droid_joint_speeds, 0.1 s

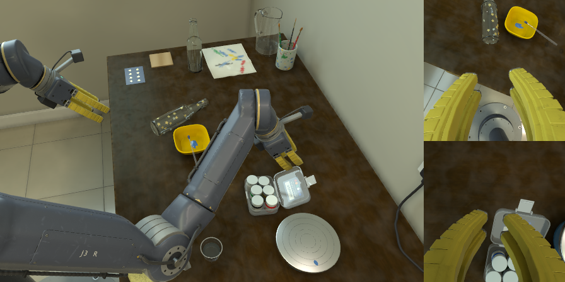R joints 33 20 -8 85 38 -111 -104, 715 -433 101, 41 -32 -85, -62 -78 -1, 21. L joints 36 21 -59 137 70 -133 -62, 455 23 183, 53 -25 -81, -16 -97 20, 44. Camera 144 -645 832, 50 43 -76, 65 -76 0

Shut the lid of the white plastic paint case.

[0.09, -0.05, 0.03, -0.14, 0.00, -0.09, 0.09, 0.82, 0.00, 0.00, 0.00, 0.00, 0.00, 0.00, 0.00, 0.62]
